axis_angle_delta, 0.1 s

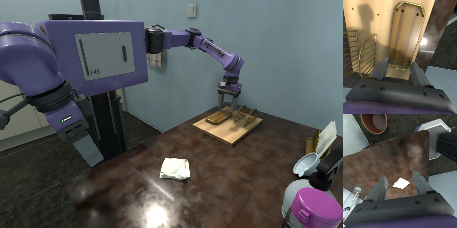R 405 -203 179, 3 24 -97, -99 10 0, 69. L 364 458 58, 0 0 -100, -100 0 0, 61. Base. Camera 757 -278 419, -66 60 -45, 68 73 -1

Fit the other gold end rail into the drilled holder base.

right position: 0.0 0.0 0.0; rotation: 0.21 0.55 0.81 0.2
left position: 0.0 0.1 -0.7; rotation: 0.03 -0.09 1.00 0.2; gripper: 5.6
base: 0.0 0.0 0.0
